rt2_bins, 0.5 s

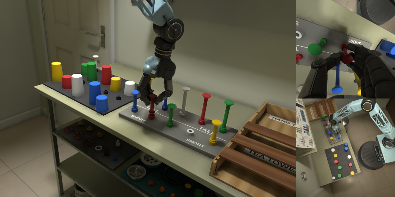R 647 -360 113, -5 11 -99, -42 90 12, 11, tips 0 -16 176, 30 12 177, 0 18 179, -30 13 177. Camera -3 -940 540, 66 61 -44, 70 -71 6

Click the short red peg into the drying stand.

0 129 126 124 132 131 128 255 128 140 122 128 122 127 128 120 125 128 122 126
